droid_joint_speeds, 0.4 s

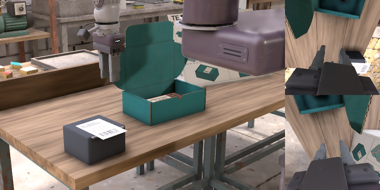R joints 4 18 69 57 2 35 -97, 457 -210 159, 0 2 -100, 100 4 0, 39. L joints 2 25 48 82 3 25 -95, 435 199 158, -1 -2 -100, -100 1 1, 40. Torso joints 855. Base. Camera -593 832 493, 77 -56 -31, -59 -81 0

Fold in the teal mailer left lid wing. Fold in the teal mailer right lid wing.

[-0.17, 0.21, -0.43, -0.22, 0.11, 0.48, 0.10, 0.62, -0.15, 0.16, -0.36, -0.35, 0.13, 0.57, 0.04, 0.61, 0.017, 0.000, 0.000, 0.000]
